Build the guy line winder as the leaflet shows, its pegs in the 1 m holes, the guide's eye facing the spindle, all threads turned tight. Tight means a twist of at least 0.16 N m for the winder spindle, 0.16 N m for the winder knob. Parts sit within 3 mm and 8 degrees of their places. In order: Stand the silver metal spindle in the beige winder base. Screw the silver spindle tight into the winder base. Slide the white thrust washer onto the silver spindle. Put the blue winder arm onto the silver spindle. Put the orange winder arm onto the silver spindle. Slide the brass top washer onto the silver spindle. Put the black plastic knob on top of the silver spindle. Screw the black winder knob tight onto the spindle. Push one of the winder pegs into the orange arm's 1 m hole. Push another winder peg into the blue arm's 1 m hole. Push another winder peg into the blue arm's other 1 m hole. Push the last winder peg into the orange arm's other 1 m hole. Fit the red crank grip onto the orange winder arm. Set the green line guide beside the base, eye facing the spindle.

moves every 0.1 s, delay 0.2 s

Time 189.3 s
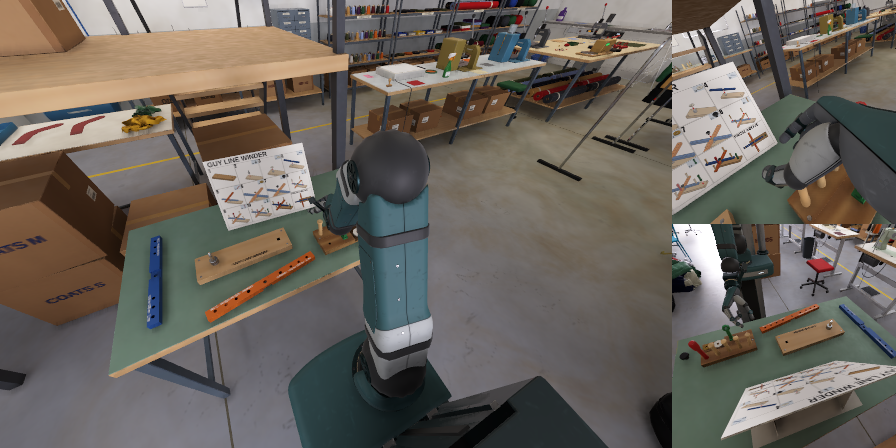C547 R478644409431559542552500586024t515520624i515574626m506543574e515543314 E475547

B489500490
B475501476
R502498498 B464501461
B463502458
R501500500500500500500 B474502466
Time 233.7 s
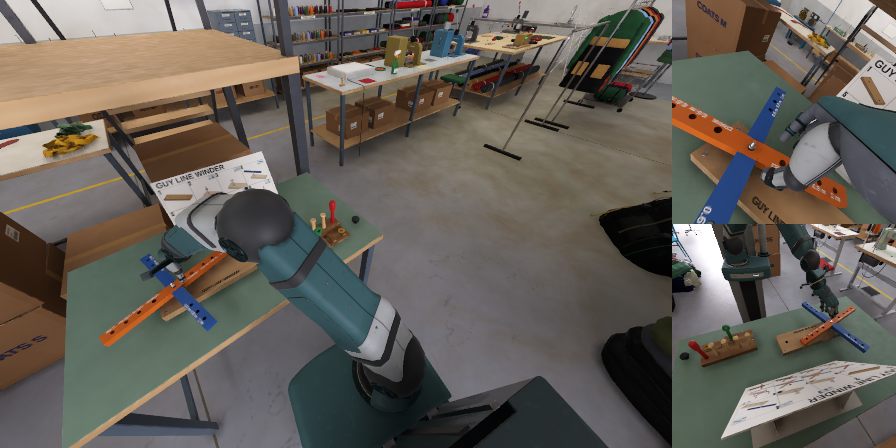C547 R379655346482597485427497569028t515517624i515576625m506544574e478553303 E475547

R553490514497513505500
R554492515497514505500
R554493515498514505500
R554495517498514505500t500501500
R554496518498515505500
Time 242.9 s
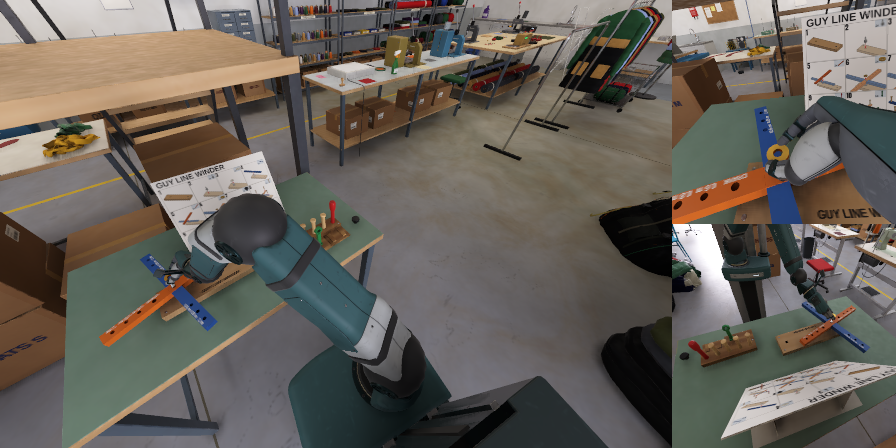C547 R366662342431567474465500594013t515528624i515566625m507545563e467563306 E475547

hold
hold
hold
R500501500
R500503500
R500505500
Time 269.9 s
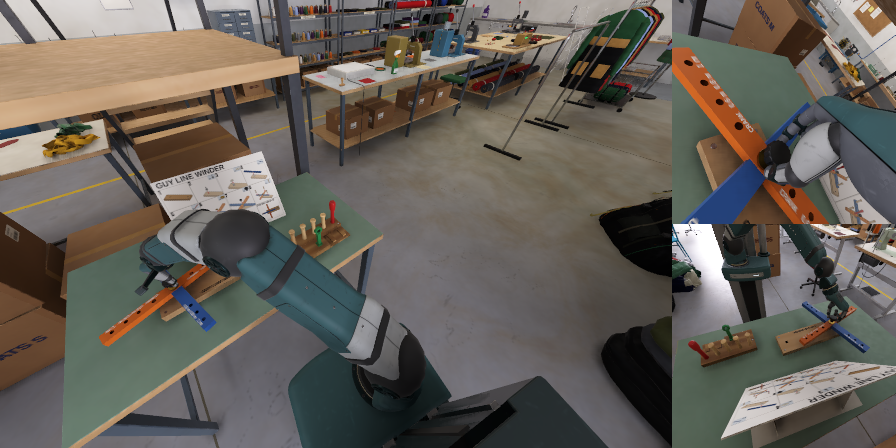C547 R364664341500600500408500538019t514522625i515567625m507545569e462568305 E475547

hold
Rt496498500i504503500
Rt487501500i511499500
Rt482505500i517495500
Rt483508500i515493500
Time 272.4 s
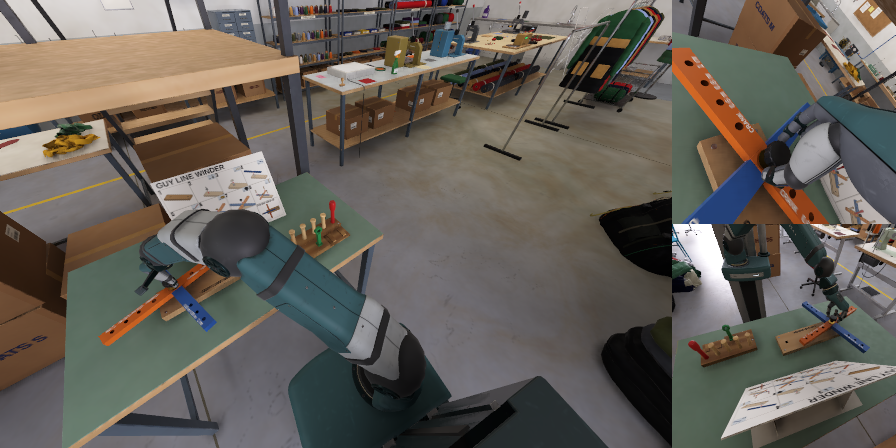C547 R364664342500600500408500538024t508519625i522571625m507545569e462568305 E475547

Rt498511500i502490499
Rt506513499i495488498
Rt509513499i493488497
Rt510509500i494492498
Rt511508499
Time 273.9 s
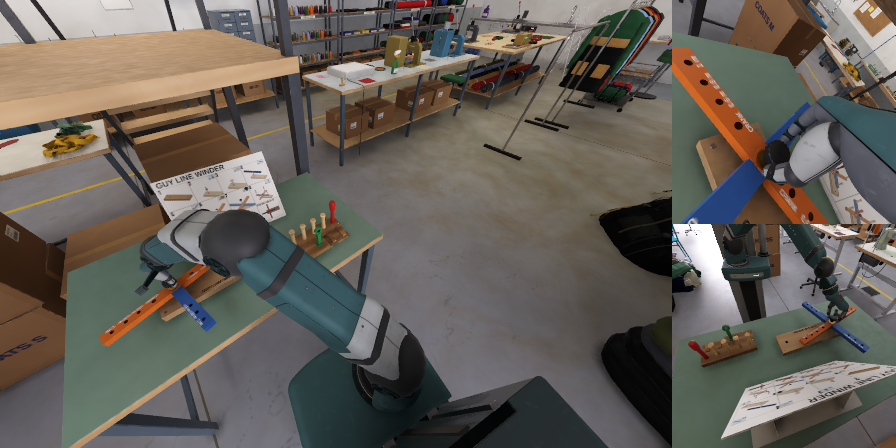C547 R364664342500600500408500538019t515521625i515567625m507545569e462568305 E475547

Rt495498500i505503500
Rt486502500i512499500
Rt482506500i517494500
Rt486509500i514492500
Rt495509500i506491499
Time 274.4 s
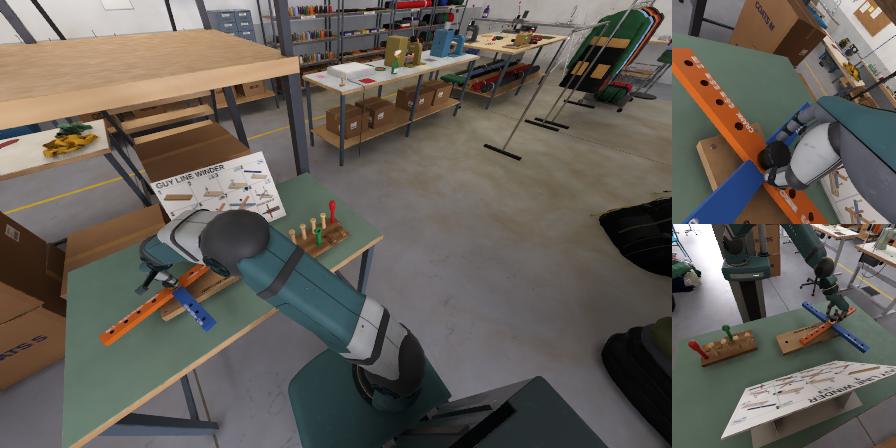C547 R364664342500600500408500538022t504520624i526570625m507545569e462568305 E475547

Rt503512500i497489498
Rt508513499i493488497
Rt510509500
Ri494492498
Rt511508499i494493497
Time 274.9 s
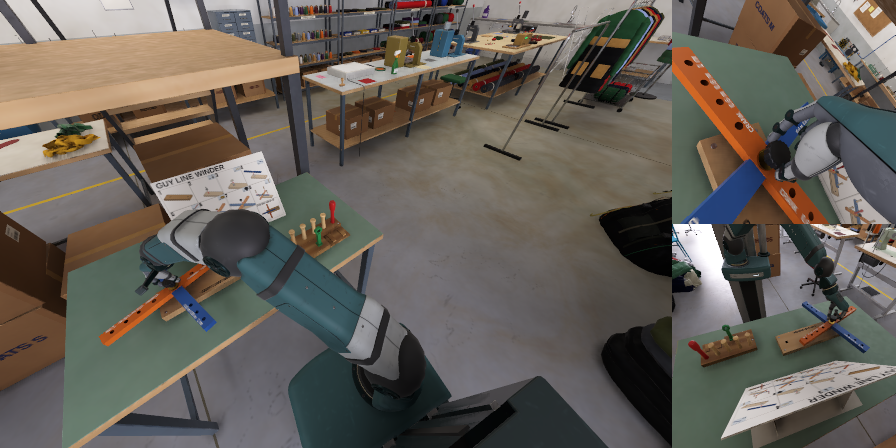C547 R364664342500600500408500538009t499528625i530561625m507545569e462568305 E475547

Rt512508498i493493497
Rt513509498i492493497
Rt513510498i492492497
Rt513511497i492491497
Rt512513497i494490497
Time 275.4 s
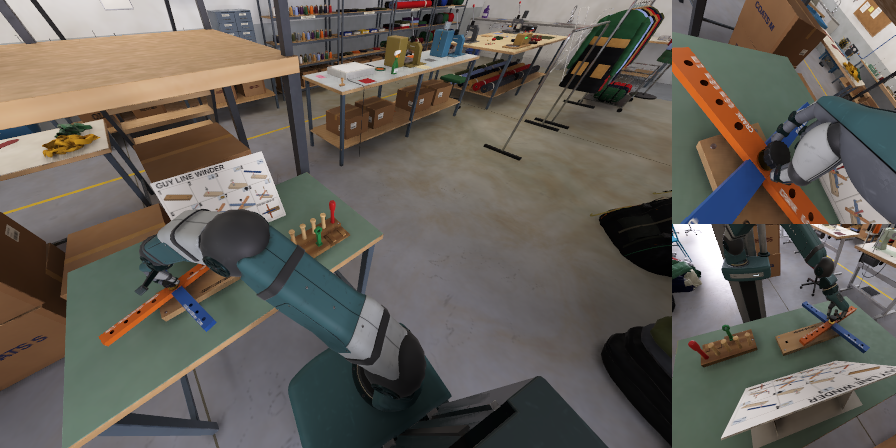C547 R364664342500600500408500538017t507523625i523565625m507545569e462568305 E475547

Rt510514497
Rt505501499i498502500
Rt503498499i499505500
Rt502497499i499505500
Rt497498500i502504500
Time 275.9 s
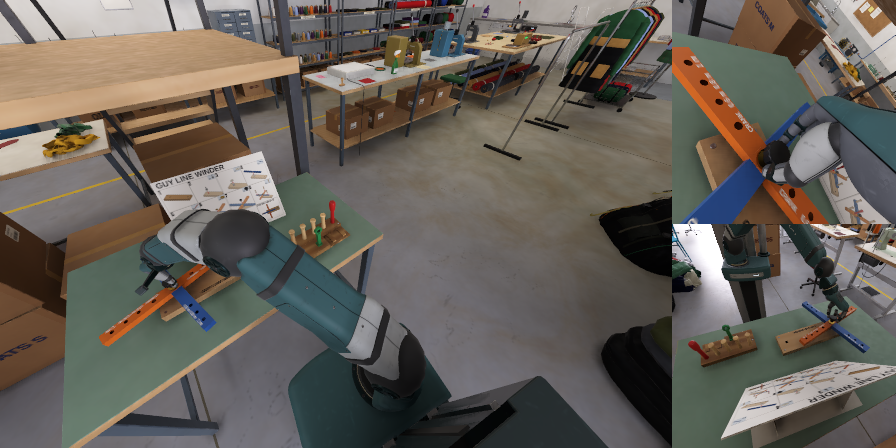C547 R364664342500600500408500538021t516520624i515568625m507545569e462568305 E475547

Rt489500500i509500500
Rt483504500i516496500
Rt483508500i516493500
Rt491509500i509492499
Rt500511500i500490499
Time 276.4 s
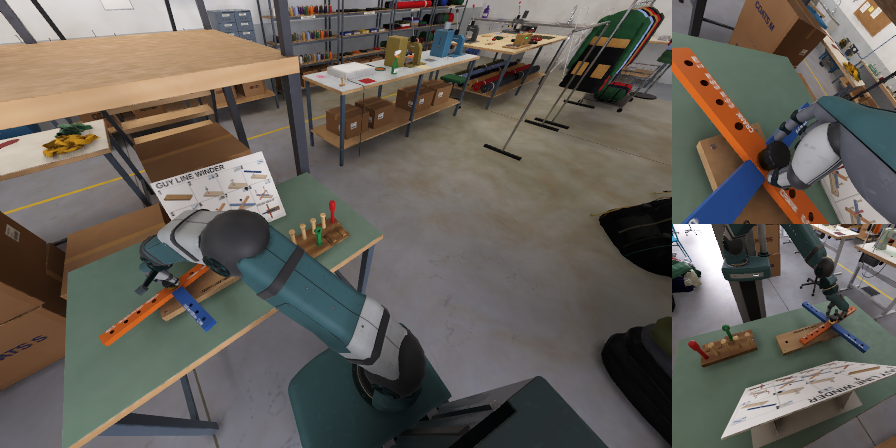C547 R364664342500600500408500538020t501522624i530568625m507545569e462568305 E475547

Rt507513499i494488497
Rt509513499i494488497
R500500500t511508500i495492498
Ri494492497
Rt512507499i493493497
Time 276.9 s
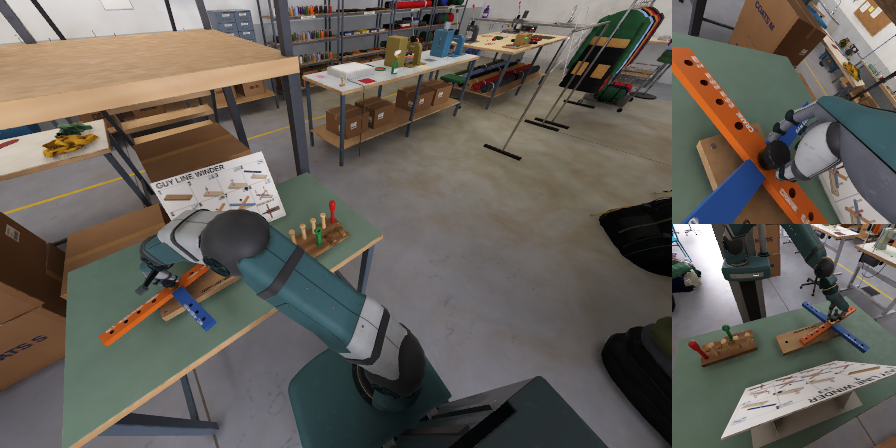C547 R364664342500600500408500538009t500529625i530561625m507545569e462568305 E475547

Rt513508498i492493496
Rt514509498i492492497
Rt514510498i492492497
Rt513512497i493490497
Rt512513497
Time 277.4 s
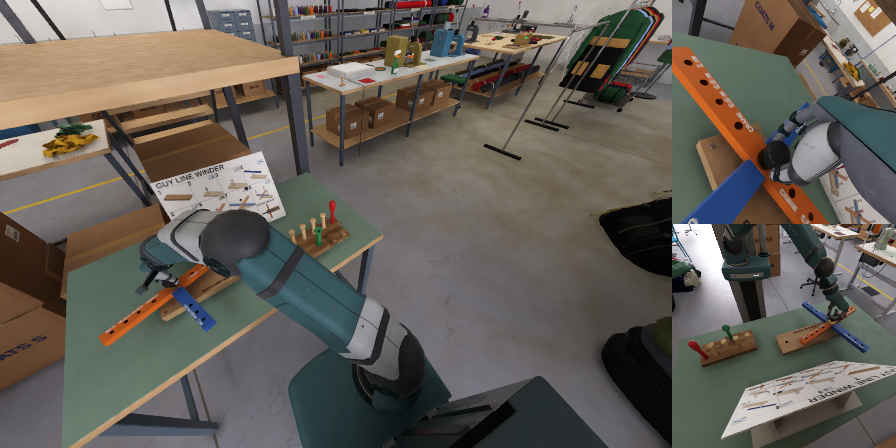C547 R364664342500600500408500538017t508523625i521566625m507545569e462568305 E475547

Ri498489497
Rt504499499i498503500
Rt503496499i499506500
Rt500497500i500505500
Rt493499500i507502500
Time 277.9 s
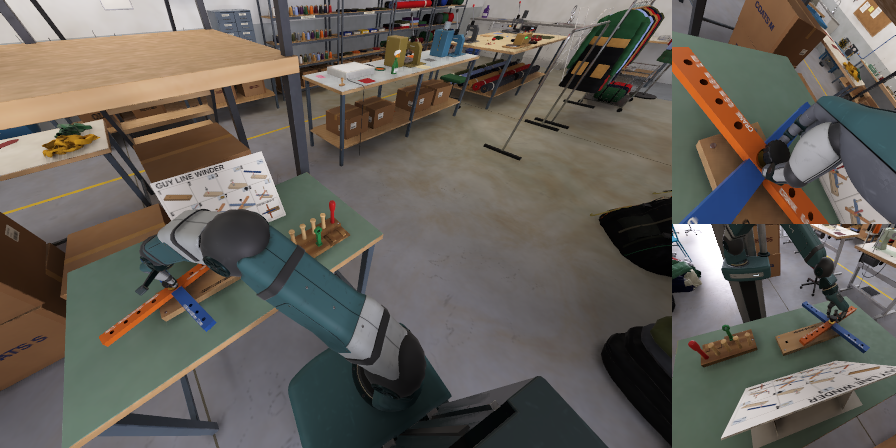C547 R364664342500600500408500538022t516520624i515569625m507545569e462568305 E475547

Rt485503500i514498500
Rt482507500i517494500
Rt487508500i512492500
Rt496510500i503491499
Rt505512500i496488498
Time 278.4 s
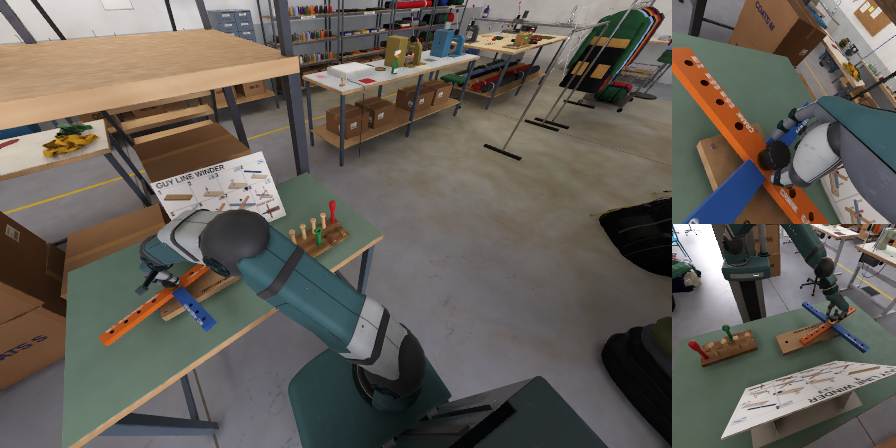C547 R364664342500600500408500538017t498524625i532567625m507545569e462568305 E475547

Rt509513499i493487497
Rt510509500i494491498
Rt510508499i494492497
Rt511508499i493493497
Rt512508498i493493496
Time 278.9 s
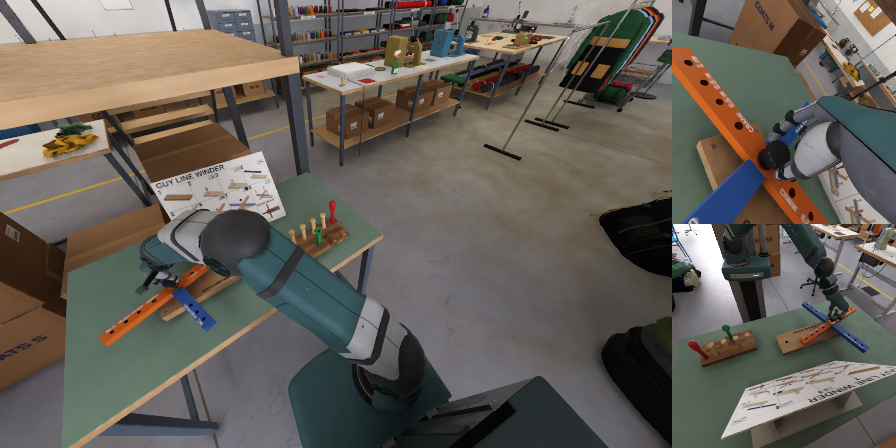C547 R364664342500600500408500538010t500528625i529561625m507545569e462568305 E475547

Rt513509498i492493497
Rt514510498i493492497
Rt514511497i493491497
Rt513513497i495490497
hold
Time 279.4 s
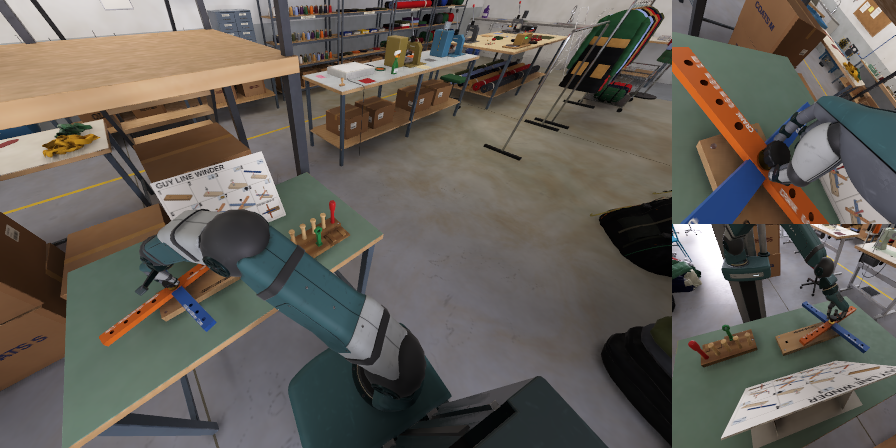C547 R364664342500600500408500538018t509522625i520566625m507545569e462568305 E475547

Rt505500499i498502500
Rt503497499i498505500
Ri499505500
Rt496498500i503503500
Rt487501500i511500500
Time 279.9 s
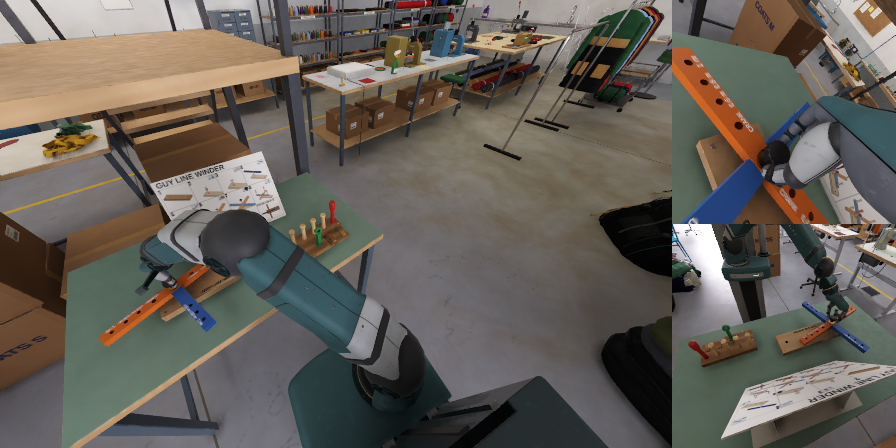C547 R364664342500600500408500538023t517519624i514571625m507545569e462568305 E475547

Rt482505500i517495500
Rt484508500i516493500
Rt492509500i507491499
Rt502511500i498489498
Rt508513499i493487497
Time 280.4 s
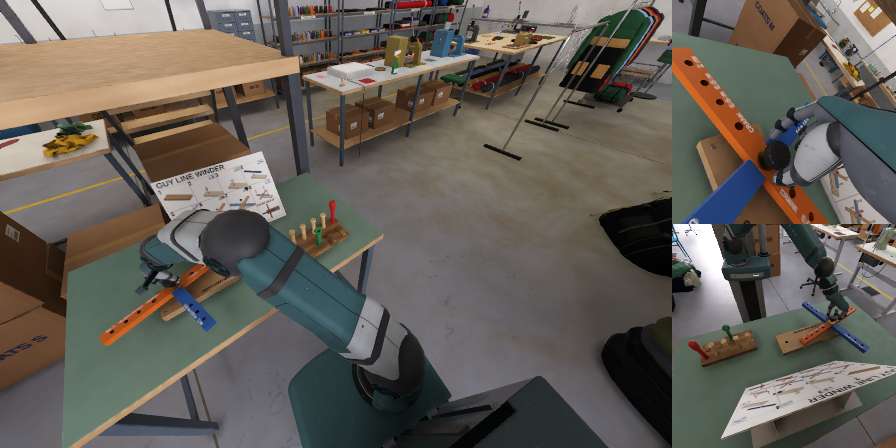C547 R364664342500600500408500538015t497525624i533565625m507545569e462568305 E475547

Rt511509500
R500500500i494492498
Rt511508499
Rt512508499i493493497
Rt513508498i493493497
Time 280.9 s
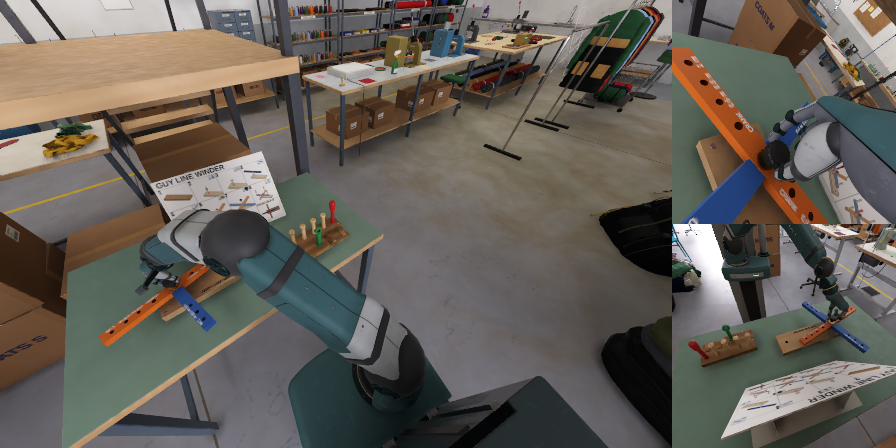C547 R364664342500600500408500538011t501527625i529562625m507545569e462568305 E475547

Rt514509498i492493497
Rt514511498i492492497
Rt513512497i493491497
Rt512513497
Rt507501499i497501500
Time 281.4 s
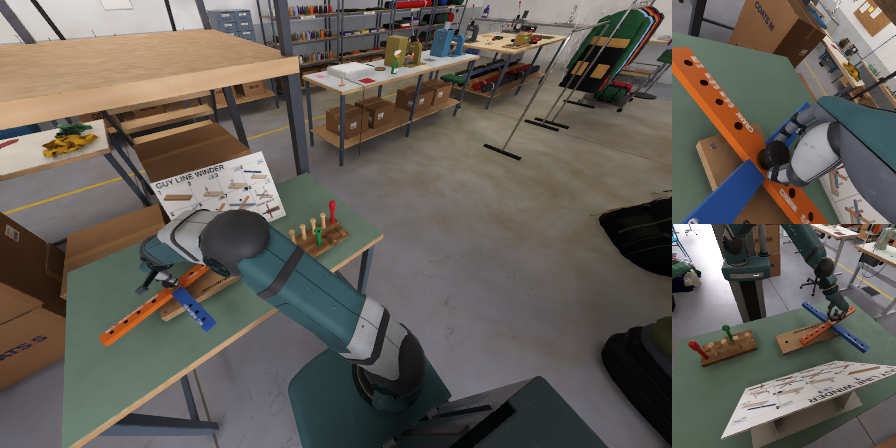C547 R364664342500600500408500538018t511522625i518566625m507545569e462568305 E475547

Rt504498499i498503500
Rt503497500i499505500
Rt499497500i501504500
Rt491499500i508502500
Rt484504500i515497500
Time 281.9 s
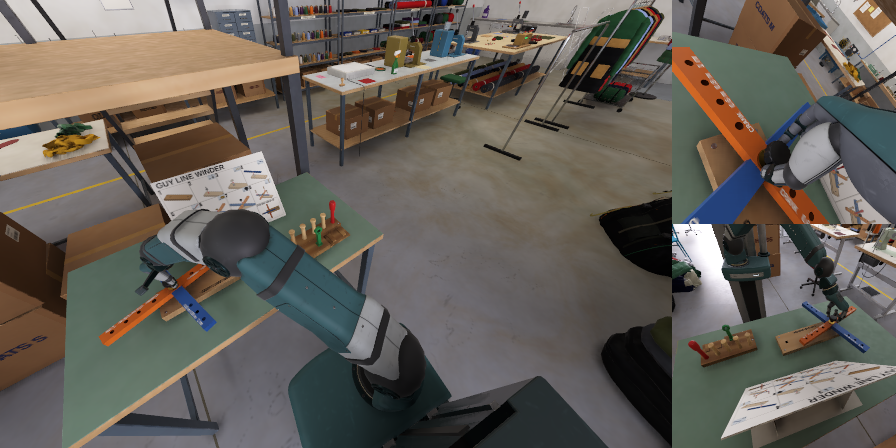C547 R364664342500600500408500538024t517519624i515571625m507545569e463568305 E475547

Rt482507500i516493500
Rt489509500i511492500
Rt498510500i502490499
Rt506513499i495488497
Rt509513499i493488497
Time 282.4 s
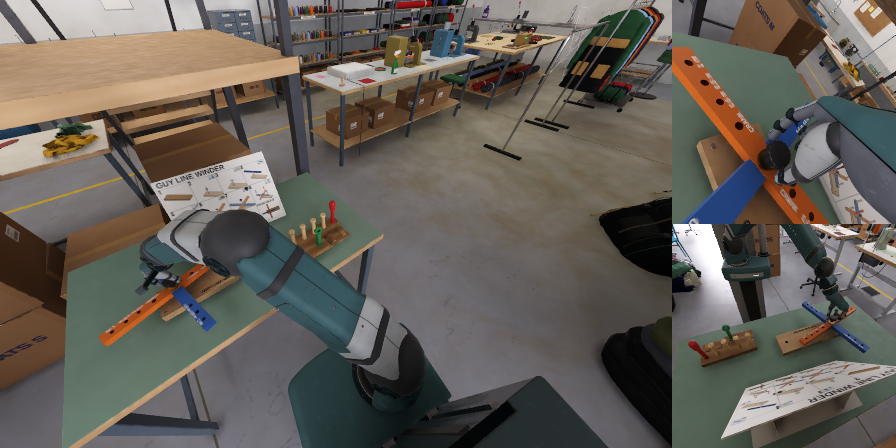C547 R364664342500600500408500538012t498527625i533563625m507545569e462568305 E475547

Rt510509500i494492498
Rt510508499
Rt511507499i493493497
Rt512508498i492493496
Rt513509498i492493497
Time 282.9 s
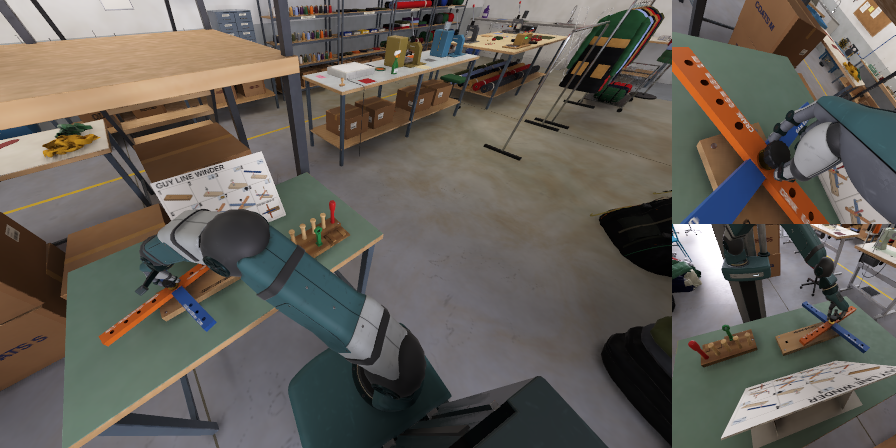C547 R364664342500600500408500538011t501527625i529562625m507545569e462568305 E475547

Rt514510498i493492497
Rt513512497i493491497
Rt512513497
Rt510514497i497489497
Rt505500499i498502500
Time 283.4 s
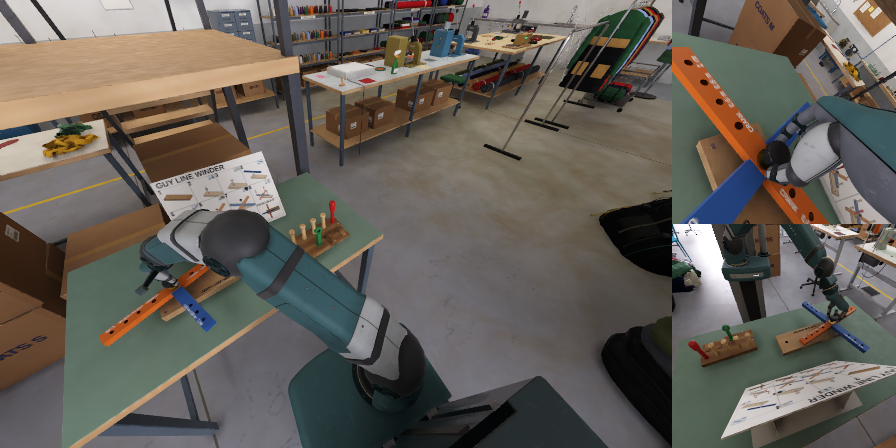C547 R364664342500600500408500538019t512522625i517567625m507545569e462568305 E475547

Rt503497499i498505500
Rt501497500i499505500
R500500500t494498500i505503500
Rt487502500i513499500
Rt482506500i517494500
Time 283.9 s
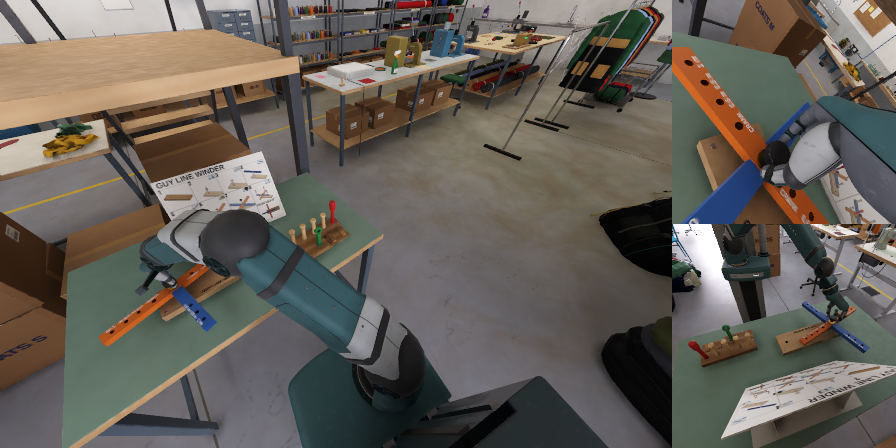C547 R364664342500600500408500538025t515519625i515572625m507545569e462568305 E475547

Rt486508500i514492500
Rt494509500i505491499
Rt503512499i497489498
Rt508513499i493488497
Rt510509500
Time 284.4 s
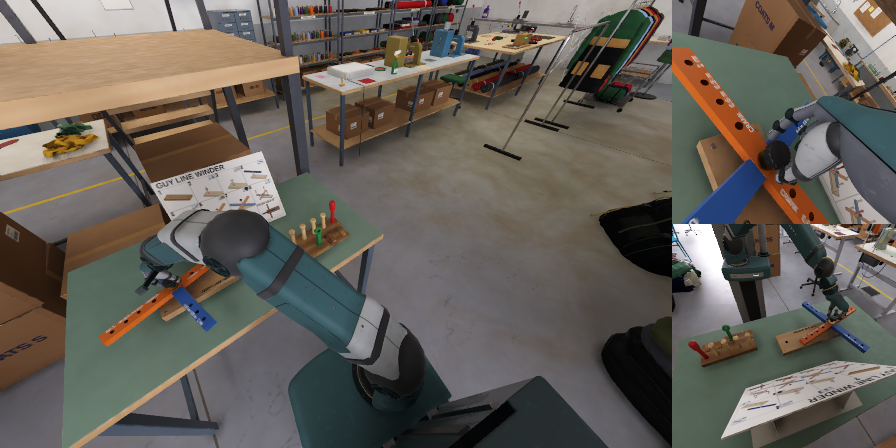C547 R364664342500600500408500538010t498528625i532561624m507545569e462568305 E475547

Ri495492498
Rt511508499i494493497
Rt512508498i493493497
Rt513508498i492493497
Rt514509498i492492497
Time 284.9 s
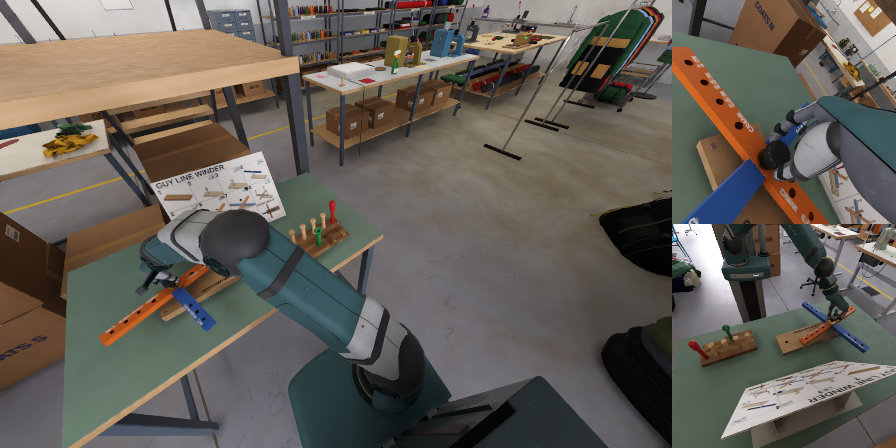C547 R364664342500600500408500538013t502526625i527563625m507545569e462568305 E475547

Rt514511498i493491497
Rt513512497i494490497
Rt511514497
Rt506501499i497502500
Rt503498499i498504500
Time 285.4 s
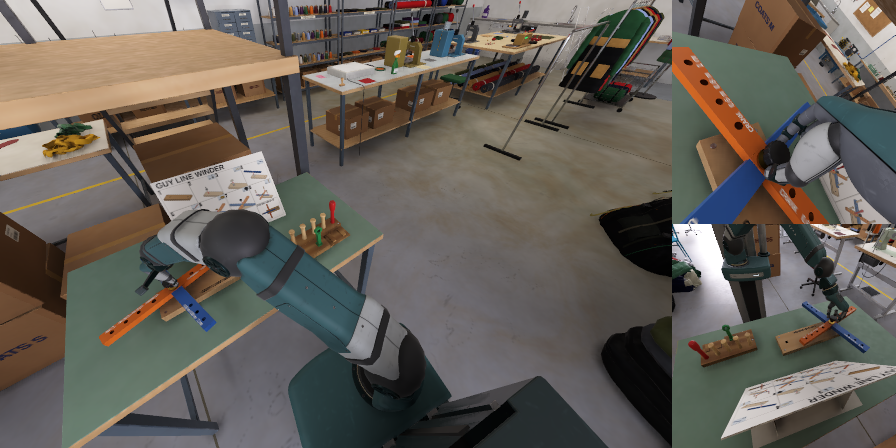C547 R364664342500600500408500538019t514522625i516566625m507545569e462568305 E475547

Rt502497499i499505500
Rt497498500i502504500
Rt490500500i510501500
Rt483504500i516496500
Rt483508500i516492500
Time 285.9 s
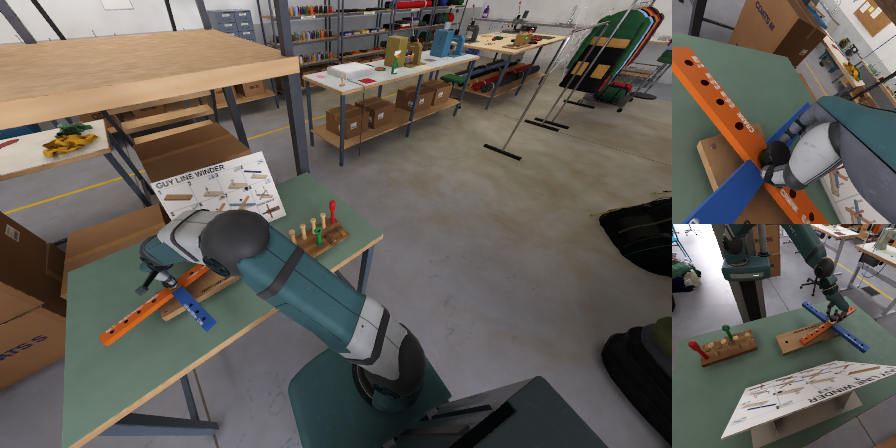C547 R364664342500600500408500538025t513519624i518572625m507545569e462568305 E475547

Rt490509500i509491499
Rt500511500i500490499
Rt507513499i494488497
Rt509512499i493489497
Rt510508500i494492498
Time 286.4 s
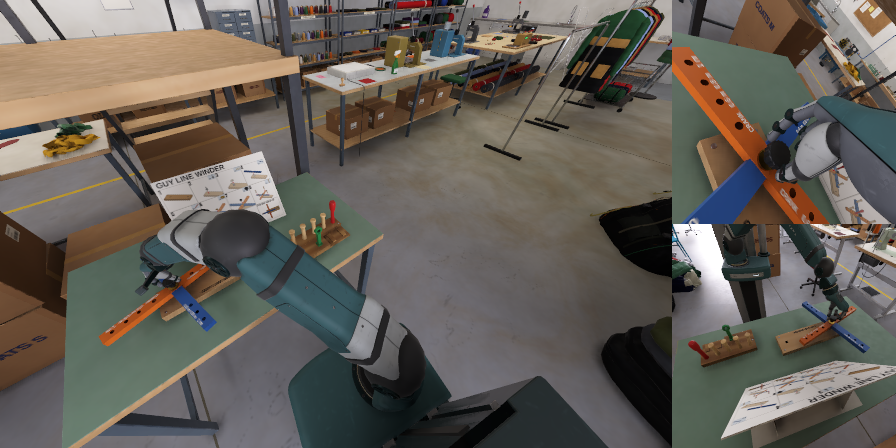C547 R364664342500600500408500538009t498529624i531561625m507545569e462568305 E475547

Rt511507499i494492497
Rt512507499i494493497
Rt513508498i493493496
Rt513509498i492493497
Rt514510498i492492497
